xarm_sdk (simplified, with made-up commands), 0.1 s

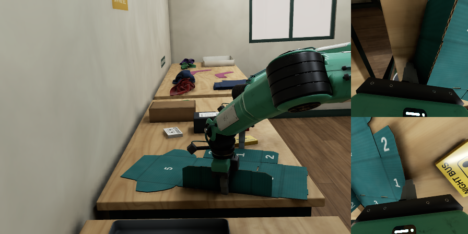R 600 -140 832, 0 27 -96, -1 -96 -27, 0. L 600 196 813, -1 -11 -99, -1 -99 11, 0. Base. Camera 403 1151 1316, 33 -91 -26, -94 -32 -5
right.set_servo_cartesian([600.3, -140.3, 832.1, -164.2, 0.2, -0.8])
right.set_gripper_position(0)
left.set_servo_cartesian([600.1, 196.0, 813.0, 173.7, 0.4, -0.4])
left.set_gripper_position(0)
base.move(0.0, 0.0, 0.0)

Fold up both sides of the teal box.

right.set_servo_cartesian([599.9, -121.2, 851.2, -154.6, 0.1, -0.3])
left.set_servo_cartesian([599.9, 194.3, 807.9, 173.3, 0.5, -0.4])
base.move(0.1, 0.0, 0.0)
